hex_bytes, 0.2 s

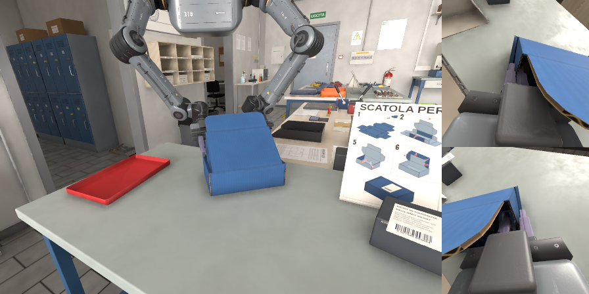R -57 269 691, 18 52 -84, -98 4 -18, 20. L 162 270 737, 18 57 -80, -97 -4 -24, 6. Base. Camera 377, -1 35 94, 100 4 0

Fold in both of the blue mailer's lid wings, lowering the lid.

8237FB6E67E78017BDC89800800800800800800FF8800800800
